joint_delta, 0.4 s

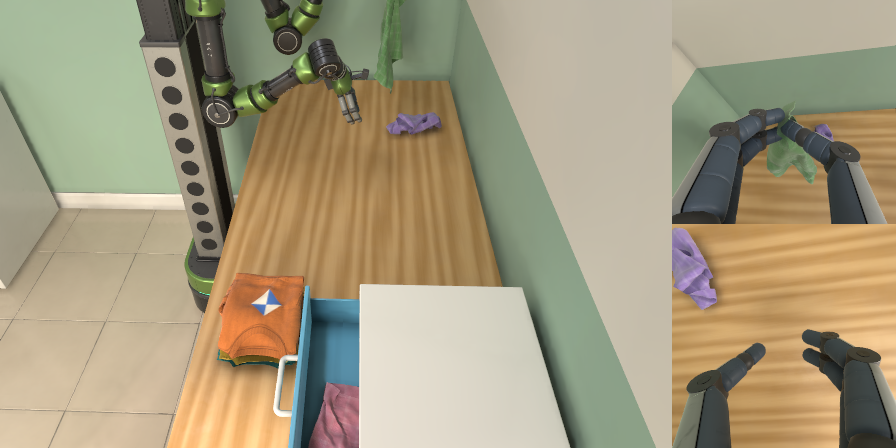R joints 7 -8 133 44 -102 97, 449 -184 970, 36 0 -93, -4 -100 -2, 40, tips 0 -29 146, 12 28 147, -12 28 147. L joints 3 14 143 40 -106 86, 562 180 1198, 84 5 -55, -6 -98 -19, 0, tips 0 5 141, 12 -8 145, -12 -6 144. Torso joints 648. Base. Camera 450 -1545 1765, -3 74 -67, 100 4 -1

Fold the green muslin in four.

R516502502508483480499t500501500i500500500m500500500 L494507510495506516500t500488494i500514494m500510495
